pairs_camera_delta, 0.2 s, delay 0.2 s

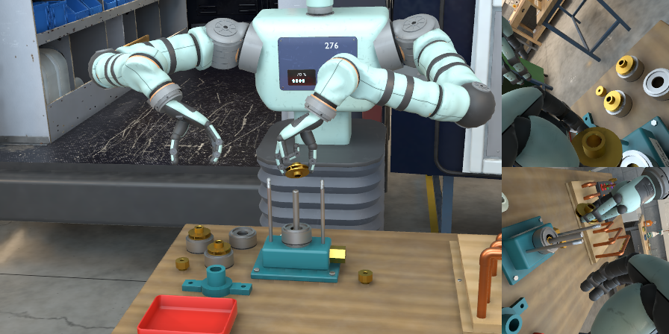R -108 -15 1416, 0 99 -11, 99 -1 -11, 63, tips 13 1 104, 18 77 105, 3 77 105. L 90 4 1457, 8 98 19, 100 -9 3, 25, tips 13 -13 104, 12 -64 105, 5 -38 53. Base. Camera 673, -4 -95 -32

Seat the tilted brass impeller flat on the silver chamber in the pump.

R: grip=-1 thumb thumb_x=+0 thumb_y=+0 thumb_z=+0 index index_x=+0 index_y=+0 index_z=+0 middle middle_x=+0 middle_y=+0 middle_z=+0 | L: position x=-1 y=-15 z=-15 rotation rx=+16.3 ry=-0.1 rz=+1.1 grip=-15 thumb thumb_x=+1 thumb_y=-20 thumb_z=-5 index index_x=+3 index_y=+20 index_z=-5 middle middle_x=+0 middle_y=+0 middle_z=+0 | base forward=+0 left=+0 turn_left=+0.0
